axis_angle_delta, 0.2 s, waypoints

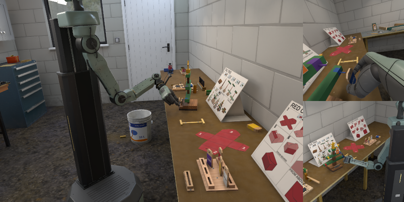R 349 490 76, 59 40 -70, 56 -83 -1, 21, tips 20 28 148, 20 83 150, 8 54 76, -13 52 68. Base. Camera 1334 -640 601, -71 63 -32, 68 73 -6

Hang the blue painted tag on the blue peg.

position: 0.8 0.4 0.1; rotation: 0.24 0.37 0.90 0.6; gripper: 0.7; thumb: 0.1 1.3 -0.3; index: 0.2 -1.2 -0.3; middle: 0.0 0.0 0.0; ring: 0.0 0.0 0.0
base: -0.1 0.0 0.0
